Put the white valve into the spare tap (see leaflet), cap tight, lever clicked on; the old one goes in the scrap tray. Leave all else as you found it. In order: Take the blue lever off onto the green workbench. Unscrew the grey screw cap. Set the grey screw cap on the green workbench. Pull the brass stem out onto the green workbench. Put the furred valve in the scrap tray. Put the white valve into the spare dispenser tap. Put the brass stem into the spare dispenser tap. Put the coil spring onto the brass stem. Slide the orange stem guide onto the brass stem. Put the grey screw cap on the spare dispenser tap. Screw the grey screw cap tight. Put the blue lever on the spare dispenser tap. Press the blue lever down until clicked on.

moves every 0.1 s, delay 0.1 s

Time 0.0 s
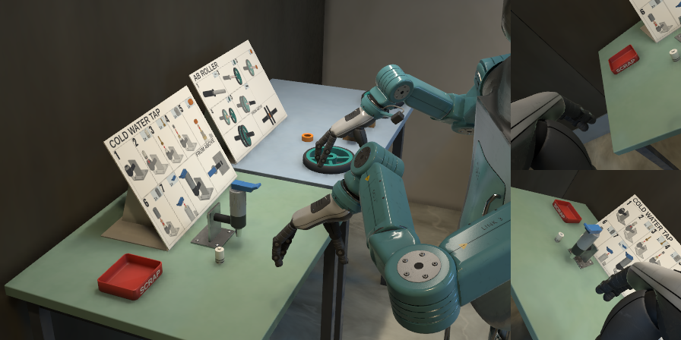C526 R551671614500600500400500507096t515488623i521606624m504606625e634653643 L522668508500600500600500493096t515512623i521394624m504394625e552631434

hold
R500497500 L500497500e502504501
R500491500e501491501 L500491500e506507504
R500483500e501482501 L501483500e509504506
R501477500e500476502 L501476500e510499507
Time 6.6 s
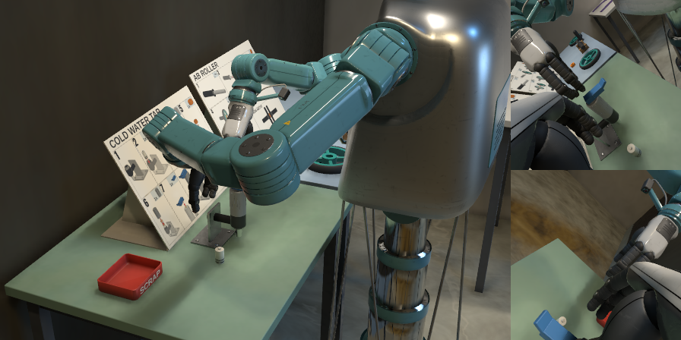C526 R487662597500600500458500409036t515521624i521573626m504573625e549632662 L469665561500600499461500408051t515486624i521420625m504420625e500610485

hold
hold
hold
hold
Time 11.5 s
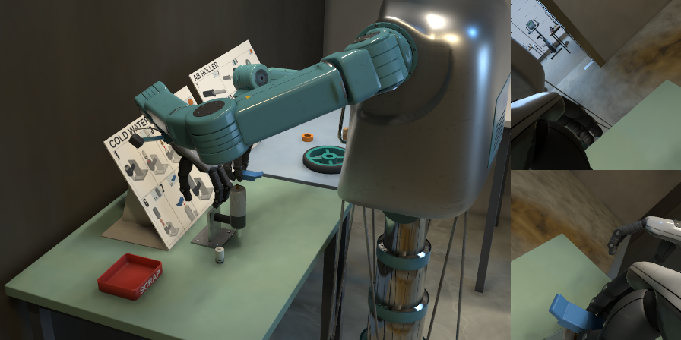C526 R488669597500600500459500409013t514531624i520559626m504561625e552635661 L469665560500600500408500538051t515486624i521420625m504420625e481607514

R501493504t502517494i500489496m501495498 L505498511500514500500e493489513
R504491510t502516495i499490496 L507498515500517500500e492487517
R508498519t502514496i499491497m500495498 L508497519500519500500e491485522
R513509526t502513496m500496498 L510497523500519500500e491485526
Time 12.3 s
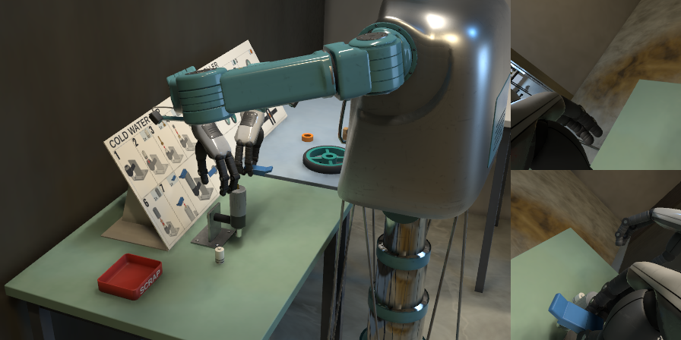C526 R495673612500600500458500409014t515531624i522559626m504561625e561638673 L476663575500600500435500576051t515486624i521420625m504420625e475596531

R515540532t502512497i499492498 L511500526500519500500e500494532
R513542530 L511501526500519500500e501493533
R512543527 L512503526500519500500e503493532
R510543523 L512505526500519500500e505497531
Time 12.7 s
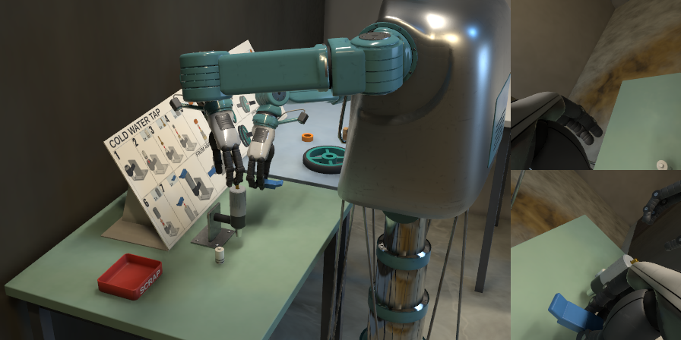C526 R503693627500600500459500409014t515531624i522559626m504561625e575644680 L482663587500600500462500592051t515486624i521420625m504420625e475591549

R507539516 L510508523500519500500e507502529
R505534509 L508511518500518500500
R502526504 L505512512501517500500
R501520501 L503512506501515500500
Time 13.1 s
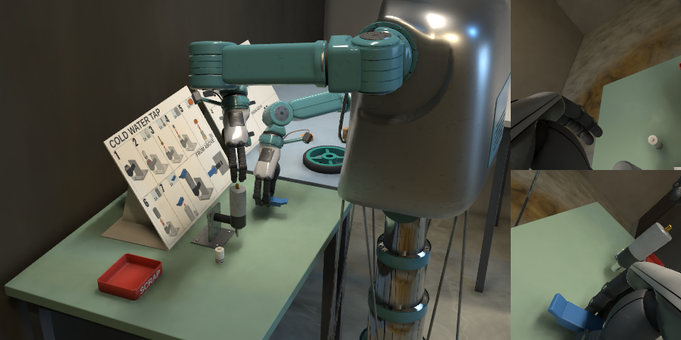C526 R505707633500600500459500409014t515531624i521559626m504561625e578645678 L486666596500600499486501599051t515486624i521420625m504420625e478592558

R500512500 L502510503500510500500
R500507500 L501507501500504500500
R500504500 L500504500
hold
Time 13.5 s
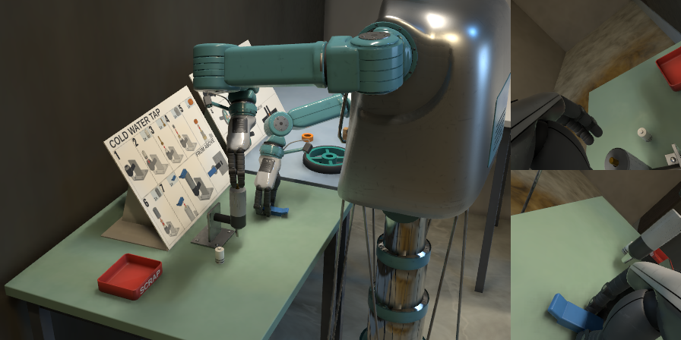C526 R506713633500600500459500409014t515531624i521559626m504561625e578646676 L487671597500600500501500600051t515486624i521420625m504420625e479594560

hold
hold
R500503500t502509498i499495498m500497499 L499507500
Rt500503500i500498500m500499500 L498515500
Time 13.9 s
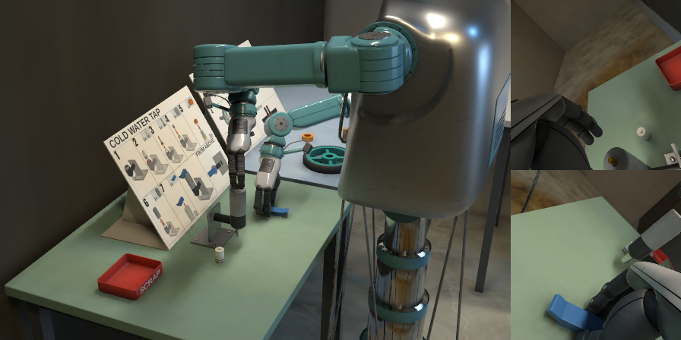C526 R506713633500600500459500409014t515530625i521559626m504561625e578646676 L486671597500600500501500600051t515486624i521420625m504420625e479594560

Rt500499500i500501500m500501500 L498518500
R500502501t500499500i500502500m500502500 L499517500500501500500t500497500i500503500m500503500
R501500501500500500500t500498500i500503500m500502500 L500515500t500495500i500505500m500505500
R501497501t500497500i500503500m500503500 L500514500i500505500m500505500
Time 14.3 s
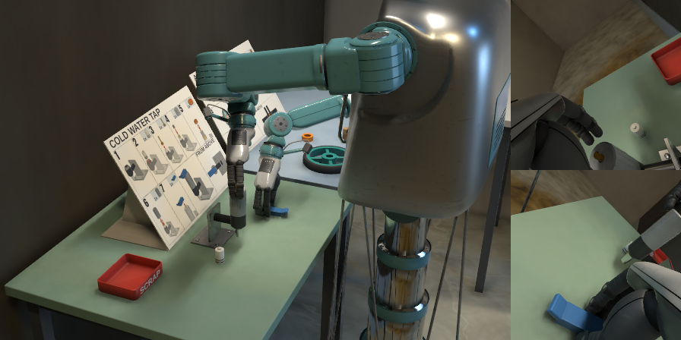C526 R505713633500600500459500409017t515529625i521560626m504562625e578646676 L486679597500600500501500600049t515485625i521422625m504421625e480599561

R500492500t500494500i500508500m500506500 L499510500t500495500i500505500m500505500
R499486500t500491499i500513499m500510500 L500506500t500496500i500505500m500505500
R500481500t500494499i500510499m500507500 Lt500496500i500505500m500505500
R500479500i500505500 Lt500501500i500505500m500505500
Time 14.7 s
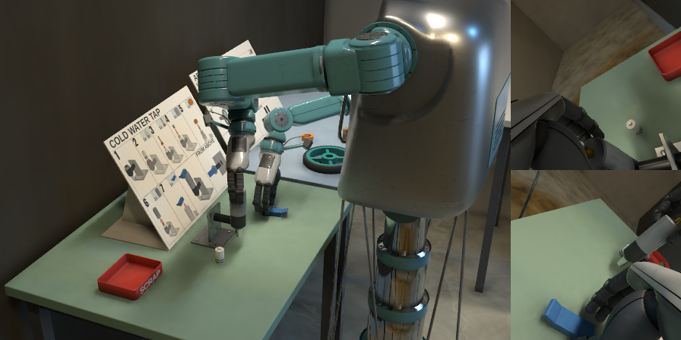C526 R506709633500600500459500409033t515522624i521570625m504570625e578646678 L486682597500600500501500600037t515480625i521428625m504428625e481601562

R500480500t501500500m500501500 Li500505500m500505500
R500484500 Lt500499500i500501500m500501500
R500491500 L500500500t501484497i500507498m500503498
Lt502471492i499514495m500507497
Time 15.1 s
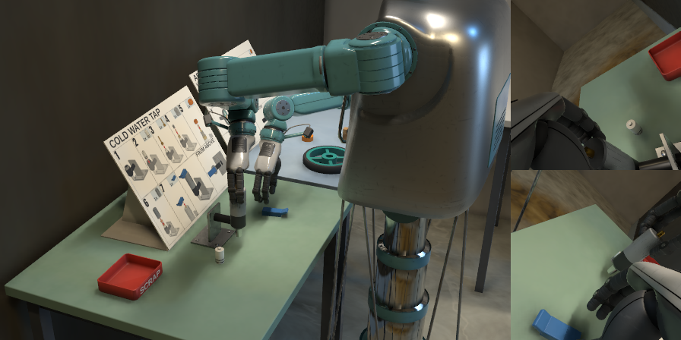C526 R506701633500600500459500409037t515520624i521573626m504572625e579644681 L486682597500600500501500600034t515480625i521432625m504431625e481601562

Lt503464487i499521493m500511496
hold
Lt503466488i499522493m501513496
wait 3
L501500499500488499500
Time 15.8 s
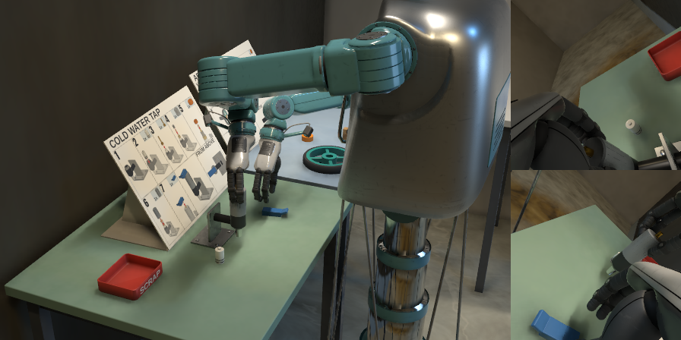C526 R506701633500600500459500409037t515521624i521573626m504572625e579644681 L486682597500600500502500600031t515478624i521433625m504431625e481601562

L501500499500476499500e499503497
L501500499500466500500
L503500499500461500500t508465487i499520493
L503500500500464500500
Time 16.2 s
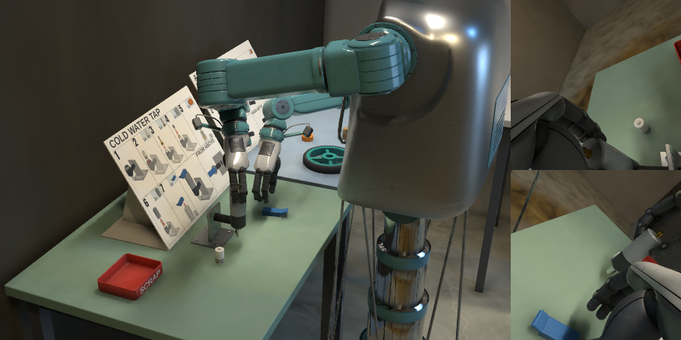C526 R505701633500600500459500409037t515521624i521573626m504572625e579644681 L485682597500600500472500596030t509478624i521434625m505430626e481603561

L503500500500473499500t512465488
L502500501501485500500
L502500501501494500500
Lt506471491i498516494m500510496
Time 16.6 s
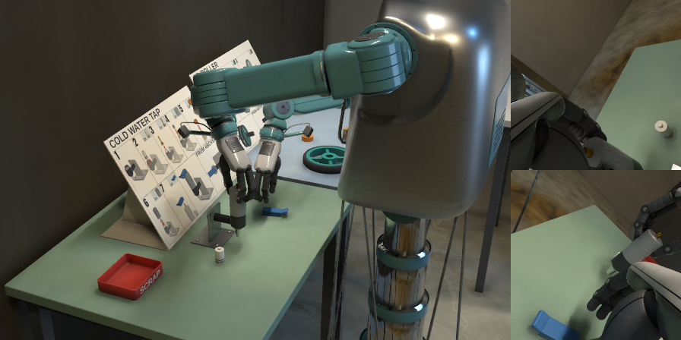C526 R506701633500600500459500409037t515521624i521573626m504572625e579644681 L486682597500600500437500578031t516478624i522433625m504431625e480605556

Lt504475493i498514496m500508497
L499500500500498500500t502477494i499513496m500507497
L499500500500486500500t501481495i499511497m500506498e498498495
L500500500500472500500t500484496i499510497m500505498
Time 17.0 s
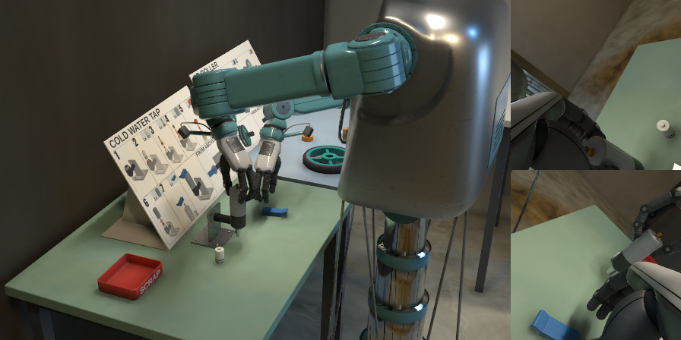C526 R506701633500600500459500409037t515521624i521573626m504572625e579644681 L486682597500600500436500577031t518478624i521432625m504432625e480605556

L500500500500461500500
L500500500500453500500t500488498i499508498m501505499
L500500501500449500500m501505499e496502461
L500500501500449500500
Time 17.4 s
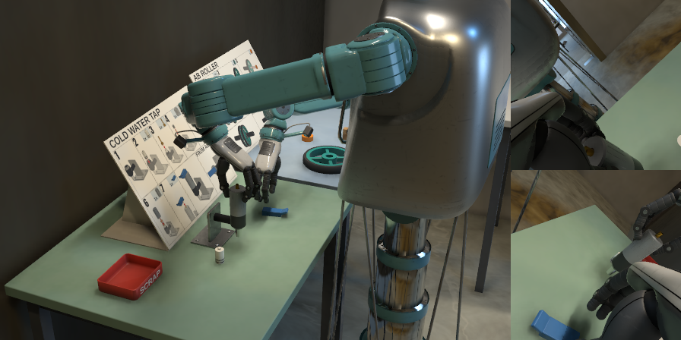C526 R506701633500600500459500409037t515521624i521573626m504572625e579644681 L487682597500600500406500534032t517478624i521431625m503431625e478607546

L499500501500449500500t500487497i500509498
L499500501501448500500m500506498e503498452
L499500501501448500500
L498500501501450500500
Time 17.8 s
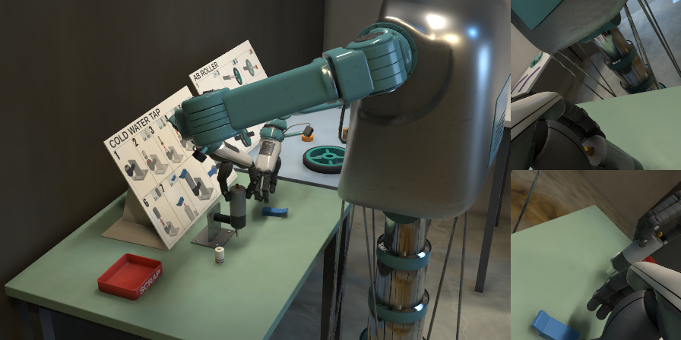C526 R506701633500600500459500409037t515521624i521573626m504572625e579644681 L487682597500600499409500459032t517478624i522431625m504430626e478607528

L498500501500455500500t500488498e505490468
L497500501500461501500
L497500500500464501500t499489498m501505498
L498500500501465500500e508504481
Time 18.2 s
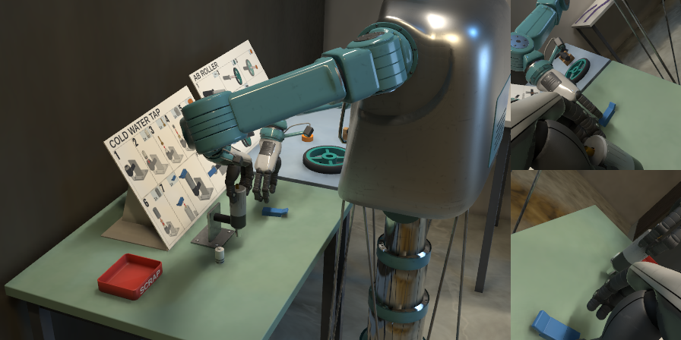C526 R506701633500600500459500409037t515521624i521573626m504572625e579644681 L487682598500600499459499409032t517478625i522431625m504431625e480602513

L499501500501466500500e514521479
L499501500500465501500e520534479
L498501500499460501500e524540484
L497500500500453501500
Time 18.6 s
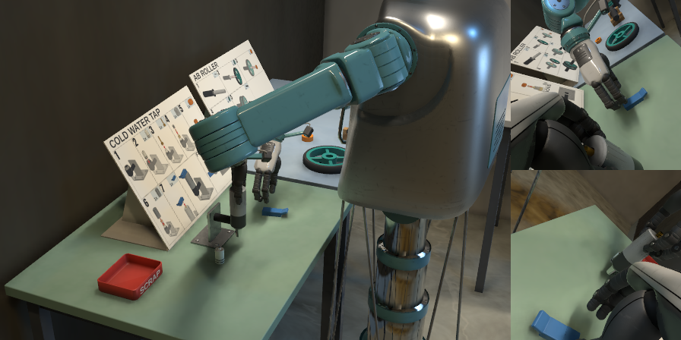C526 R506701633500600500458500409037t515521624i521573626m504572625e579644681 L487682598501600499510499400032t516478625i522431625m505430625e487614505

L497500499500449501500
L497500499500448501500
L497500499500448501500
L498500499500448501500e512534535
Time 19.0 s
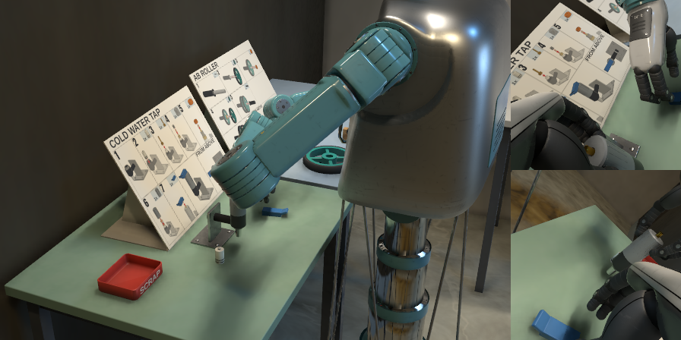C526 R506701633500600500459500409037t515521624i521573626m504572625e579644681 L487682598501600500574499433032t517478625i522431625m505431625e494630510

L498500499500449501500
L498500498499451500500e510524544
L499500498499458500500
L500500499499469501500t499490498i499505498m500503499e506511530
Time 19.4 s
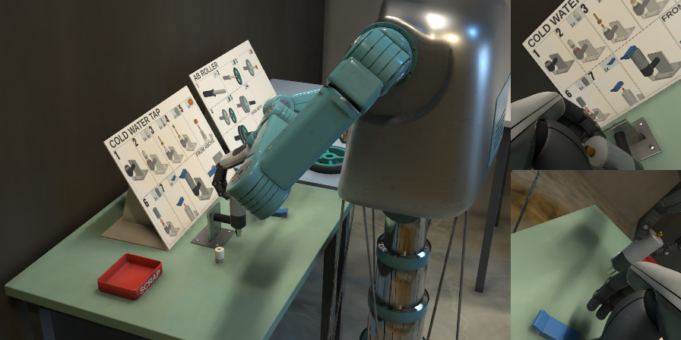C526 R506701633500600500459500409037t515521624i521573626m504572625e579644681 L486682598501600501600499500032t517479625i522432625m505431625e500641527

L501500500499482500500t500496500i500502500m500501500e493495519
L500500499499492500500t501500500i500499500m500499500e480482511
L500500498499497500500t501502500i500499500m500499500
Lt501502500i500498500m500498500
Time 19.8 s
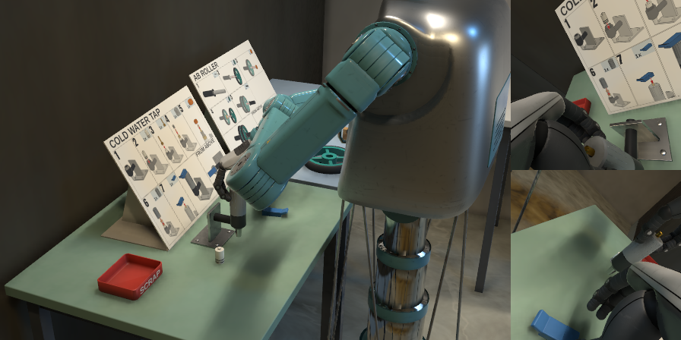C526 R506701633500600500459500409037t515521624i521573626m504572625e579644681 L486682598500600501597500523034t516480625i522431625m505430625e496638532

Lt500502500i500497500m500497500e498497500
L500500500t499505500i500493500m500494500
Lt499505500i500491500m500492500
hold
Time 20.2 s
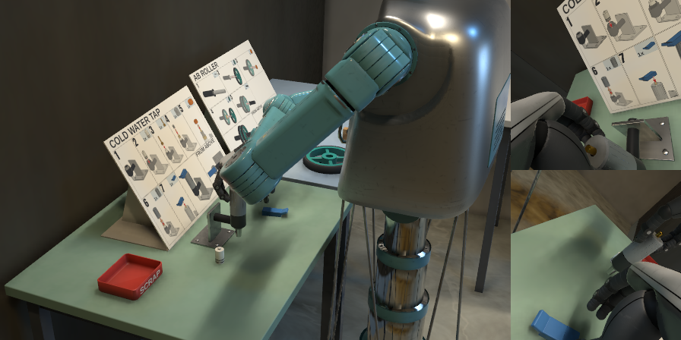C526 R506701633500600500459500409037t515521624i521573626m504572625e579644681 L486682598500600500597500524044t517484625i522426625m505426625e495637533

Lt499501499i499496500
L500500500500502500500
L500500500500515500500
L500500500500529500500t499500500
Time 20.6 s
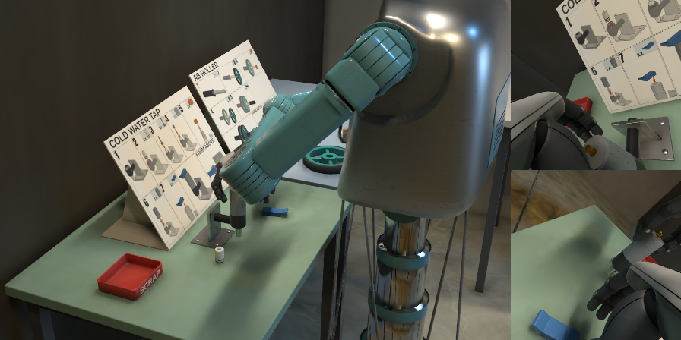C526 R506701633500600500459500409037t515521624i521573626m504572625e579644681 L486682598500600500597500523051t516486624i521420625m505421625e495636533

L500500500500542500500
L500500501501550500500e486470458
L501500500501553499500
L501500500500554499500
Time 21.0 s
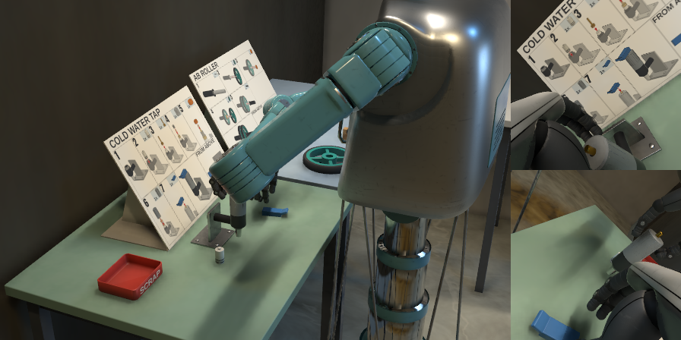C526 R506701633500600500459500409037t515521624i521573626m504572625e579644681 L486682598500600500594500467051t515486624i521420625m505421625e490628519

L501500500500555499500e492463470
L501500500501554499500
L501499500501548499500
L500499500501542499500e485466504
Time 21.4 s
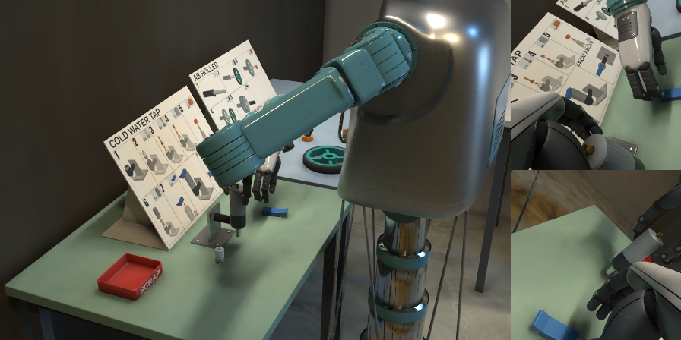C526 R506701633500600500459500409037t515521624i521573626m504572625e579644681 L487682598500600499534499406051t515486624i521420625m505421625e485610507

L499499500501538499500
L498499501501533499500
L498499501501529500500
L498500500500527500500e494494515
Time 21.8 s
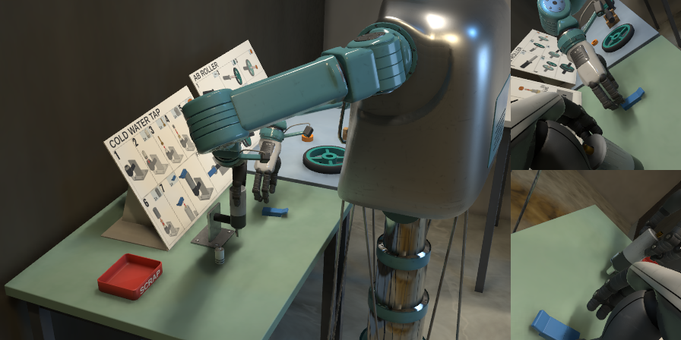C526 R506701633500600500458500409037t515521624i521573626m504572625e579644681 L487682598500600500487500401051t515486624i521420625m505421625e479600511

L499500500499530500500e501515507
L501500500500538500500
L501500500500545499500
L501500501500550499500
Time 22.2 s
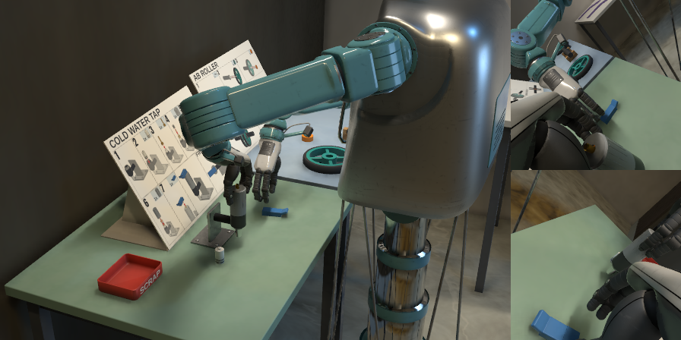C526 R506701633500600500459500409037t515521624i521573626m504572625e579644681 L487682597500600499444499417051t515486624i521420625m505421625e479602516

L501500501500553500500
L500500500501555500500
L499500499500555501500e498500550
L499500499500555501500
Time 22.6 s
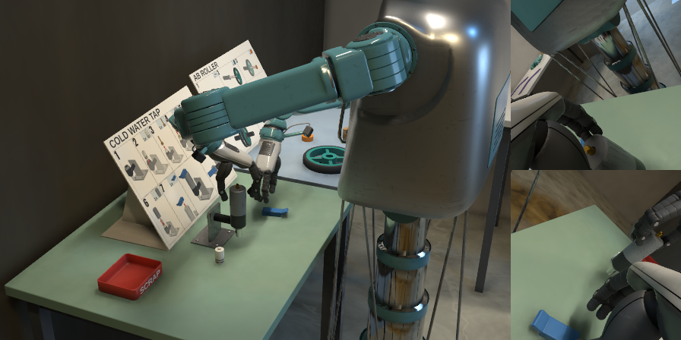C526 R506701633500600500459500409037t515521624i521573626m504572625e579644681 L487682598501600501402501480051t515486624i521420625m505421625e478607533

L499500500499555501500e504495545
L499500500499554502500e505492542
L498501500500554502500t500497500i500503500m500503500e505488537
L498501500500555501500t500495500i500505500m500505500
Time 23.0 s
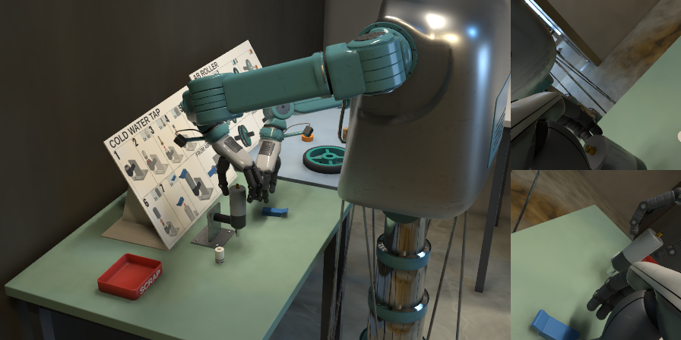C526 R506701633500600500459500409037t515521624i521573626m504572625e579644681 L487682598501600501417501556051t515486624i521420625m505421625e479605552

L498500500499553501500t500495500i500505500
L499500500500544501500t500496500i500505500m500505500e503491517
L499500500500532501500t500496500i500505500m500505500
L499500500500517501500t500496500i500505500m500505500
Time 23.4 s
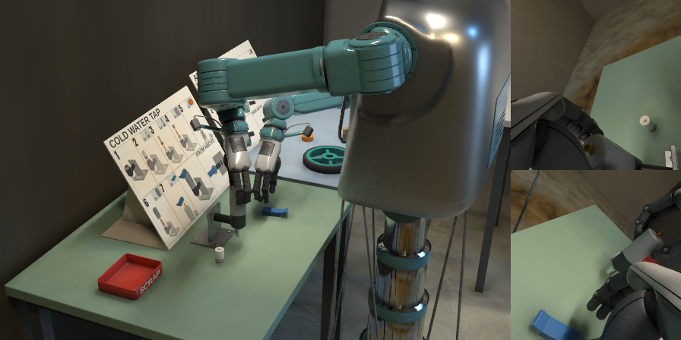C526 R506701633500600500459500409037t515521624i521573626m504572625e579644681 L487682598501600500478500597041t515481624i521425625m505426625e481601562

Lt500496500i500505500m500505500
L500500500500501500500t500501500i500503500m500502500
Lt500496499i500503499
Lt500491499i500505499m500502499
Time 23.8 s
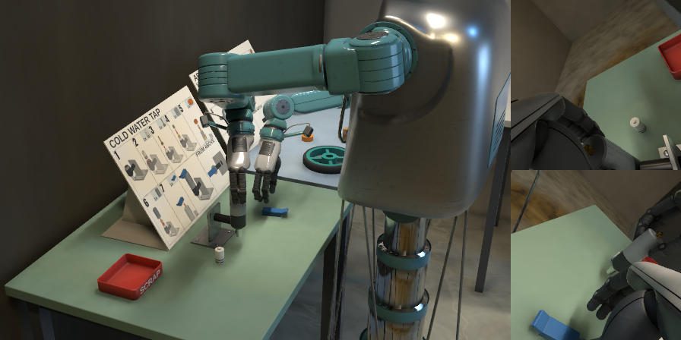C526 R506701633500600500459500409037t515521624i521573626m504572625e579644681 L486682597500600500493500600036t516480625i521430626m505430626e481600563

L500500501500497500500t500487497i500507498m500503498
L500500500500485500500t500490498i500506499m500503499
L500500500500471500500t500493499i500505499m500502499
L501500500500459500500m500503499
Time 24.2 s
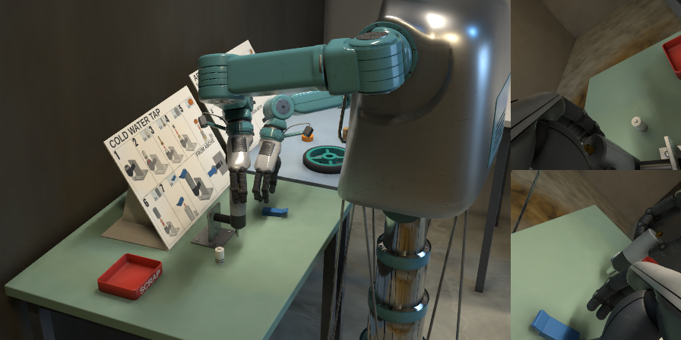C526 R506701633500600500459500409037t515521624i521573626m504572625e579644681 L486682598500600500484500599033t515478624i521430625m504430625e481601562

L501500500500451500500e496507482
L501500500500447500500
L501500500500446500500e493505469
L501500500500446500500
